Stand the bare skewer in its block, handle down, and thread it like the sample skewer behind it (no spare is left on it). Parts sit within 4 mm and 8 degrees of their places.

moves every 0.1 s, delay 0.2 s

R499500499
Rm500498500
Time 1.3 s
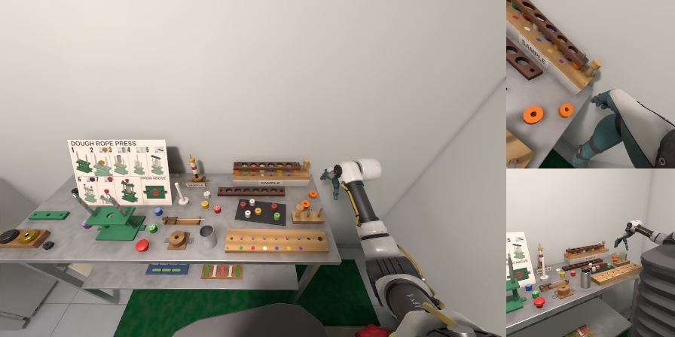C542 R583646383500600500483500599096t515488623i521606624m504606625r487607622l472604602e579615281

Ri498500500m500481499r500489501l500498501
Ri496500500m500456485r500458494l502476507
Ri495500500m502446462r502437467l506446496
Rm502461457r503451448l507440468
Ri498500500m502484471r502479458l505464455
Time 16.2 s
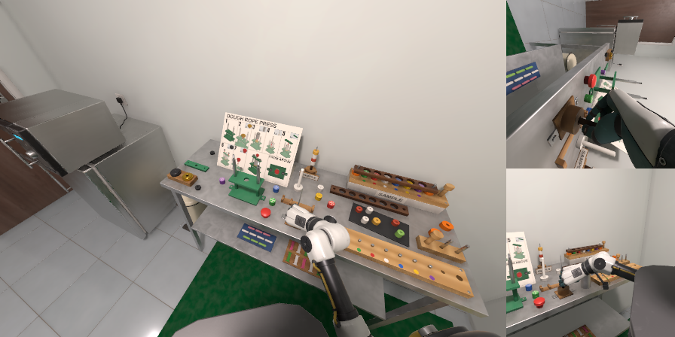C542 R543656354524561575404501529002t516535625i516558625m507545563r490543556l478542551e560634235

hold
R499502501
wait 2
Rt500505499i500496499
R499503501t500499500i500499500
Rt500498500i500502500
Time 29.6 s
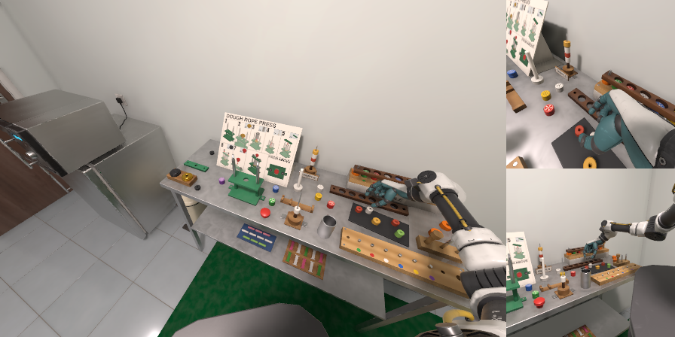C542 R622647366454589502504500600027t515518624i515576625m506543574r490540566l478539559e609592269

R494509499
R496505499
hold
hold
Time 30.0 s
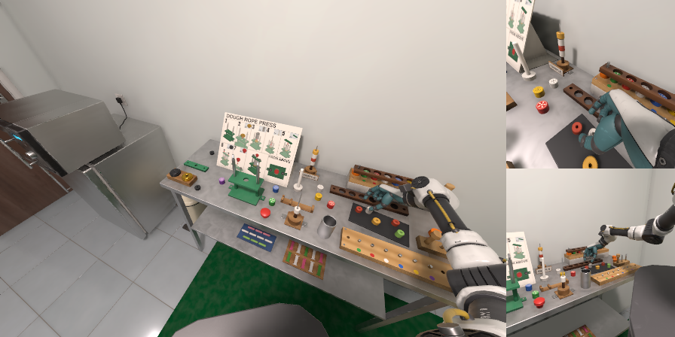C542 R622653366454589504508500600027t515518624i515576625m506543574r490540566l478539559e607595270

hold
R494508500t500504500i500496500
R489517500
R486522500t500501500i500499500
R488520500t500505499i500495499m500500499r500501498l501500499
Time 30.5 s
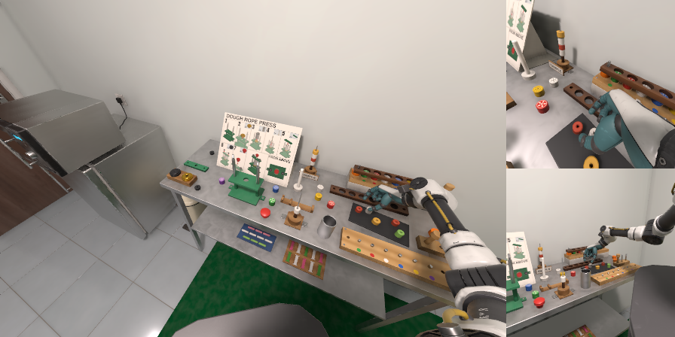C542 R621654366455589504509500600025t515519624i515575625m506543574r490540566l478539559e606596270

R491515500t500501500i500499500m500500501r500501500l501500500
R494509500t500504500i500495500m500500499r500500499l500500499
R497505500t499497501i499502501m500500501r500500501l500500501
R498502499t500503500i500497500m500500499l500499500
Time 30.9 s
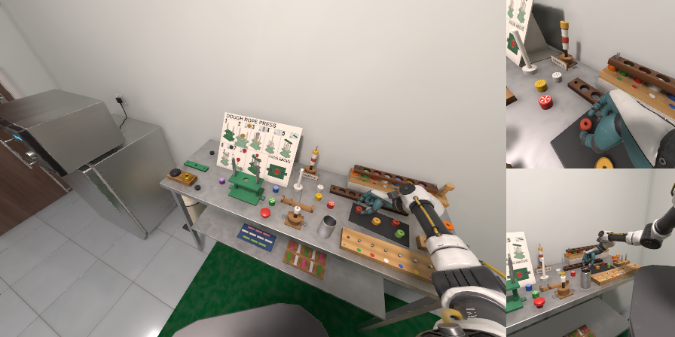C542 R617662366455589504509500600019t516523624i515570625m506543574r490541565l479539559e602600271

Rt500499500i500502500m500500501r500500501l500500501
hold
hold
Rt500504500i500496500
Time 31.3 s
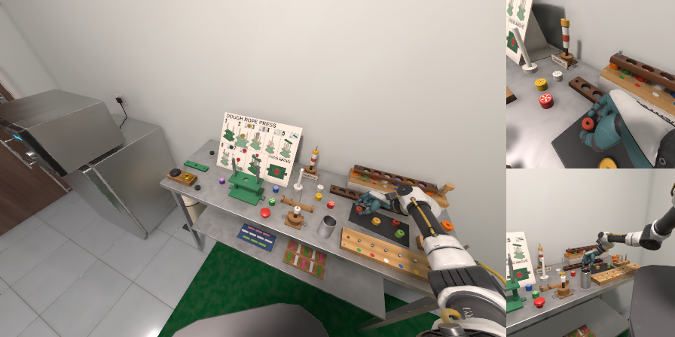C542 R616663367455589504509500600018t515524624i515570625m507543573r490540566l479539559e602601271

R499501499
Ri500496500
Rt500503500i500496500
Rt500503500i500496500
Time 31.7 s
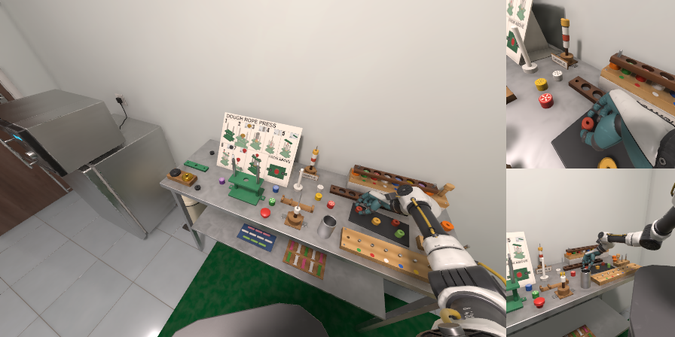C542 R616663367455589504509500600014t515526624i515568625m507543574r490540566l479539560e602601271

R499499499t500503500i500496500
R499493499t499503500i500495500
R498484499t500502499i500497499
R495472499500498500500t501506499i501493498m500500497r500500497l500500498
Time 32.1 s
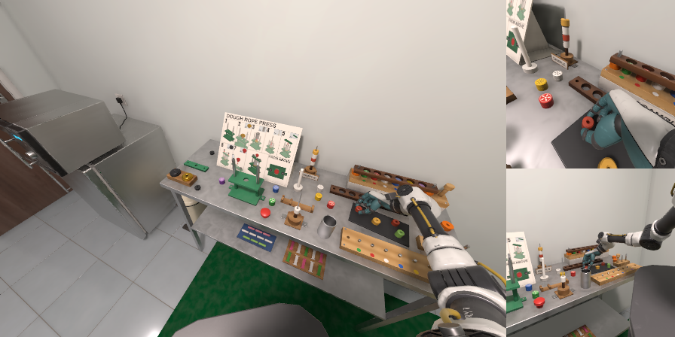C542 R616663367455589504509500600010t516528624i515564626m507543574r490540566l479539560e602601271

R489464498500496500500t501508498l501500497
R477461497500493500500t501509498i501493498m500500497r500500497
R464463495500491500500i501492498m500500497r500500497l501501497
R455468495500490500500t500508498m500500497r500500497
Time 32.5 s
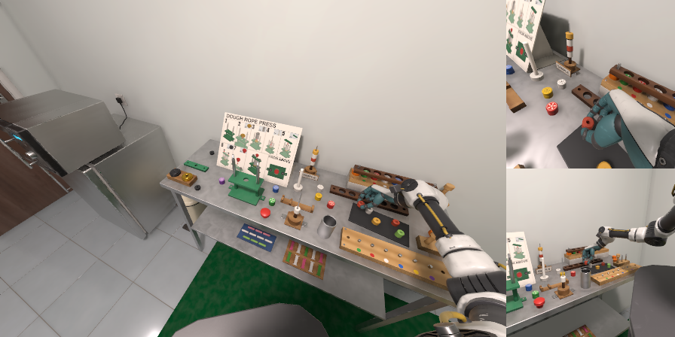C542 R614652366455589502505500600009t516529624i516563625m507543572r490540563l479539557e606597267

R451473494500490500500m500500497r500500497l500500498
R449477494500490500500m500500497r500500497l500500498
R449478494500489500500
R448478494500489501500t501508498m500500497r500501497l500501498
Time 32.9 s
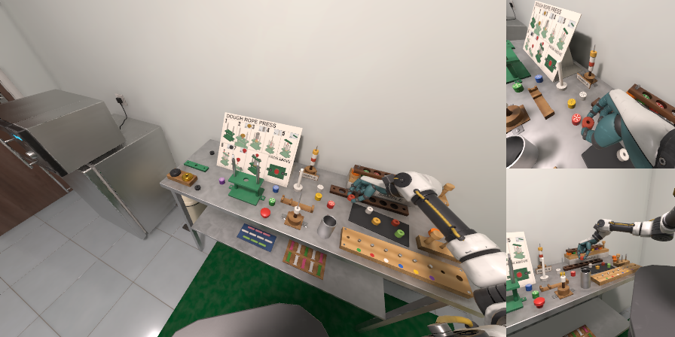C542 R597639364455589496492500600008t515530624i516563625m507544568r490540560l479540555e612592262

R448478494500489501500
R448478494500490500500m500500497l500501498
R449477495500490500500m500501498r499501499
R450477495500491500500
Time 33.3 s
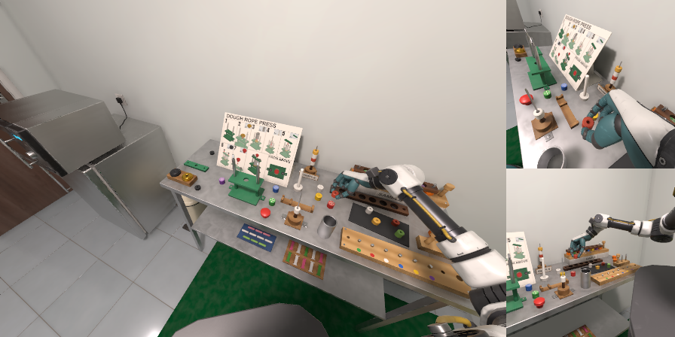C542 R577630361456589490477500597008t515530624i516563625m507544565r490541557l479541552e611593262

R454477495500491500500
R462480495500493500500r500502499
R470484496500495500500
R478489497499497501500
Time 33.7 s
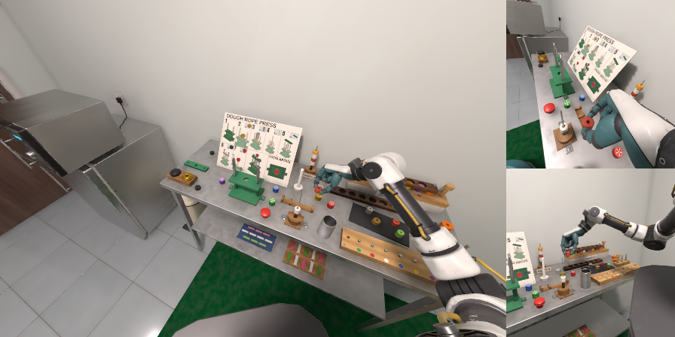C542 R558621359458590485465500594009t515530624i516563625m507545563r490542556l478541551e604601267

R484492498500498501500
R489494498500498500500
R493496499
hold
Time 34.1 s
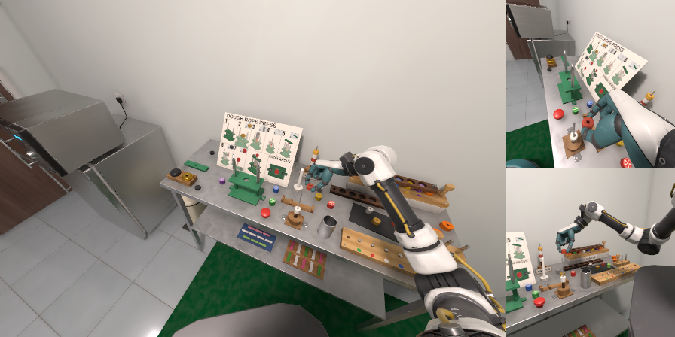C542 R550617358458589483461500592009t515530624i516563625m507545563r490543556l478541551e598606272

R498501499
hold
hold
hold
R494501497
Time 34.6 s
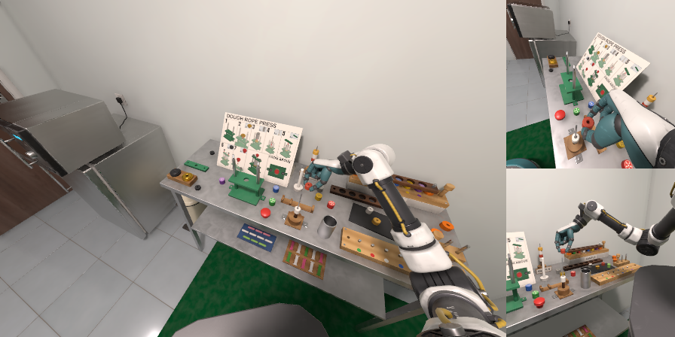C542 R549616358459589482461500592009t515530624i516563625m507545563r490543556l478541551e596606273

R489501494
R486503493
R487504493
R490506495
R494507497
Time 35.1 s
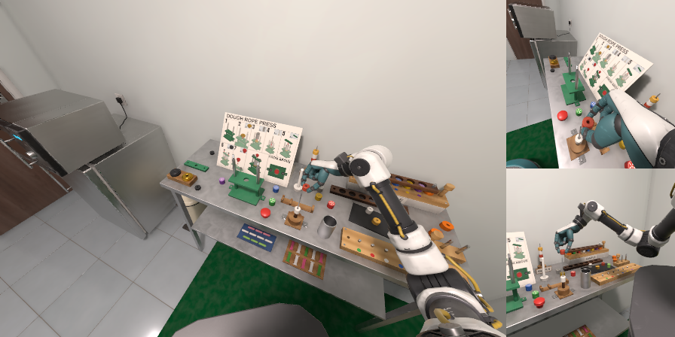C542 R546616356459589482461500592009t515530624i516563625m507545563r490543556l478541551e595608272

R498509499
R499512500
R499518500
R499523500
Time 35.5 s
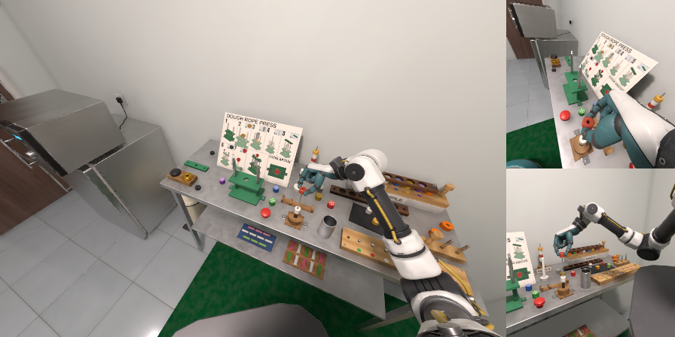C542 R544619355459589482461500592009t515530624i516563625m507545563r490543556l478541551e593611271

R499529500
R499533500
R499535500
R499532499
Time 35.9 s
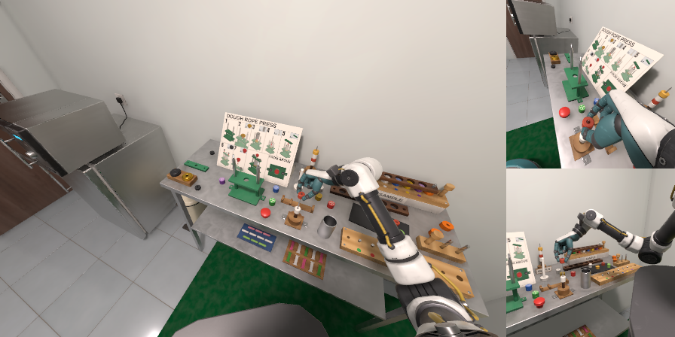C542 R544627356459589482461500592009t515530624i516563625m507545563r490543556l478541551e590614269

R499527499
R499521500
R499512500
hold
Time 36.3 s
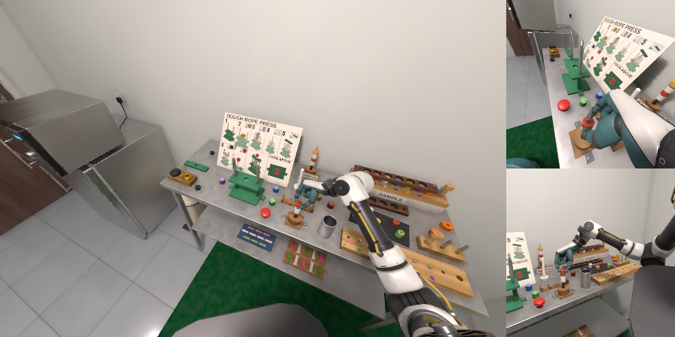C542 R544640355458589482461500592009t515530624i516563625m507545563r490543556l478541551e586619265

hold
R500502499t501506499i501494499
Rt500502500i500498500
Rt500499500i500501500
R500501500t500497500i500503500
